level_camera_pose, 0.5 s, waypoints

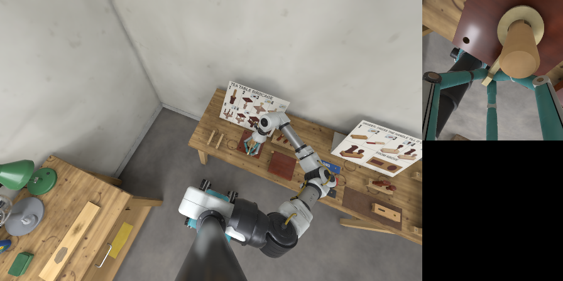R 247 1048 324, -17 94 -29, 92 5 -39, 5, tips 0 -15 199, 4 3 199, -7 2 198. Base. Camera 1983, 0 93 36, 100 0 0
R562762331483594471592505461005t500500500i500500500m500500500 B500500500

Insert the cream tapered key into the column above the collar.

R564762337483594471592505461000t500511497i494490496m504493498
